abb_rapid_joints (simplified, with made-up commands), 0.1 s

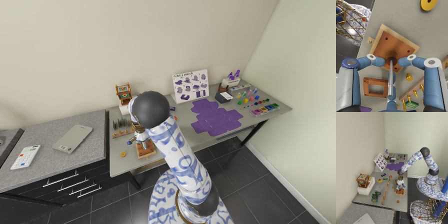R joints -36 31 -14 113 14 38 8, 441 178 72, -2 2 -100, 100 8 -2, 33, tips 0 -26 132, 21 11 132, -21 11 132. Torso joints 582. Base. Camera 19 129 759, 68 -19 -70, -27 -96 0
MoveAbsJ [-35.7,31.5,-14.1,113.0,14.3,38.0,7.6], v10, fine, tool0;
g_MoveTo 32.6;
Set_thumb [0.0,-25.5,132.1];
Set_index [21.0,11.4,132.4];
Set_middle [-20.7,11.3,132.0];
Set_torso [581.8];
Set_base [0.0,0.0,0.0];

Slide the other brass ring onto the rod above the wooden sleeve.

MoveAbsJ [-37.0,26.7,-15.5,111.7,12.1,44.0,9.6], v300, fine, tool0;
g_MoveTo 37.9;
Set_thumb [0.0,-29.0,132.1];
Set_index [24.9,14.4,132.3];
Set_middle [-25.2,14.3,132.0];
